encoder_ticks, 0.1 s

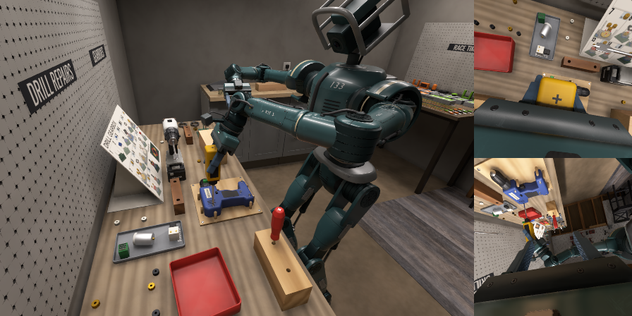R joints 71 77 -64 122 134 -54 -52, 378 -156 302, 9 86 -50, -100 10 -1, 77. L joints 95 31 -92 98 67 -78 69, 564 105 218, 49 -1 -87, -1 -100 0, 42. Torso joints 425. Base. Camera 677 704 592, -28 -82 -50, -95 30 3
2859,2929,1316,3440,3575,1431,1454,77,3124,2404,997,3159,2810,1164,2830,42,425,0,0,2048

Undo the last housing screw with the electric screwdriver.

2860,2926,1316,3437,3574,1429,1455,77,3116,2404,992,3156,2806,1171,2831,32,424,0,0,2048
